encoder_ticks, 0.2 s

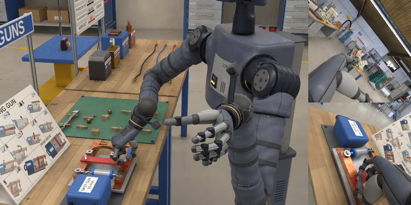R joints 30 45 -65 126 13 -76 63, 424 -130 56, 0 0 -100, 99 16 0, 4, tips 16 32 107, 22 60 109, 7 44 64, -10 41 57, -22 41 52. L joints 21 21 31 141 -6 -74 94, 462 489 501, 100 7 4, 8 -99 -11, 96, tips 15 12 123, 21 -106 124, 4 -106 125, -13 -107 122, -28 -104 102. Torso joints 774. Base. Camera 737 1124 872, -30 -86 -41, -95 33 -1
2386,2563,1314,3482,2197,1179,2760,4,16,32,107,22,60,109,7,44,64,-10,41,57,-22,41,52,2282,2289,2395,3648,1980,1201,3117,96,15,12,123,21,-106,124,4,-106,125,-13,-107,122,-28,-104,102,774,0,0,2048

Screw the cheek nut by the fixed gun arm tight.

2385,2562,1313,3482,2195,1179,2762,7,15,29,107,19,63,109,7,44,65,-10,41,58,-21,41,52,2282,2289,2394,3648,1980,1200,3117,96,15,12,123,21,-106,124,4,-106,125,-13,-107,122,-28,-104,102,774,0,0,2048
